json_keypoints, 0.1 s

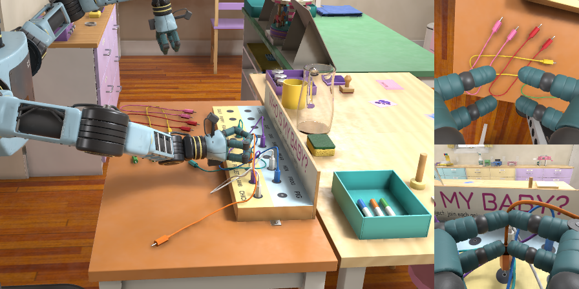R 689 -39 118, 99 16 0, 16 -99 0, 0, tips 19 -5 109, 19 8 110, -19 8 109, -19 -9 108. L 482 430 224, 16 4 -99, 20 -98 0, 19, tips 19 18 109, 19 -18 109, -19 -18 109, -19 18 109. Base. Camera 461 -1283 696, 10 90 -42, 100 -9 2
{"right": {"points": [570.8, -58.3, 118.1, 687.7, -29.5, 118.3, 690.8, -49.2, 118.2], "thumb": [18.6, -4.7, 109.0], "index": [18.6, 7.7, 109.8], "middle": [-18.6, 7.9, 108.5], "ring": [-18.6, -9.4, 108.4]}, "left": {"points": [462.6, 425.6, 342.4, 486.0, 410.7, 224.0, 478.3, 449.3, 224.2], "thumb": [18.6, 17.9, 108.6], "index": [18.6, -17.7, 109.3], "middle": [-18.6, -17.9, 109.0], "ring": [-18.6, 17.7, 108.8]}, "base": [0.0, 0.0, 0.000]}

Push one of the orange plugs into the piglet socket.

{"right": {"points": [570.4, -56.4, 118.1, 687.3, -27.6, 118.3, 690.5, -47.4, 118.3], "thumb": [18.6, -1.6, 106.7], "index": [18.6, 2.5, 106.5], "middle": [-18.6, 5.3, 106.2], "ring": [-18.6, -7.0, 106.6]}, "left": {"points": [462.9, 425.1, 342.5, 486.3, 410.1, 224.1, 478.5, 448.9, 224.3], "thumb": [18.6, 17.8, 108.5], "index": [18.6, -17.9, 109.4], "middle": [-18.6, -17.5, 109.1], "ring": [-18.6, 17.5, 108.7]}}
